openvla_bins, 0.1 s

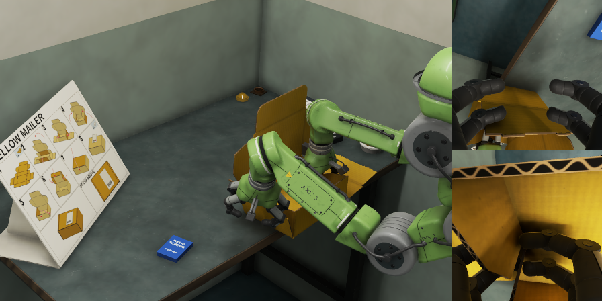R 242 107 1960, 0 76 65, -69 47 -55, 0, tips 18 -15 128, 18 1 122, -18 2 123, -18 -14 132. L 64 146 1683, -9 55 83, -95 -30 10, 47, tips 19 32 131, 18 -32 131, -18 -32 131, -18 32 131. Base. Camera 1876, 3 -86 -50

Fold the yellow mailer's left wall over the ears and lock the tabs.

128 128 128 128 128 128 0 128 128 128 128 128 128 128 128 128 128 128 128 128 128 128 128 128 128 96 128 128 128 128 128 128 128 128 128 128 128 128 128 128 128
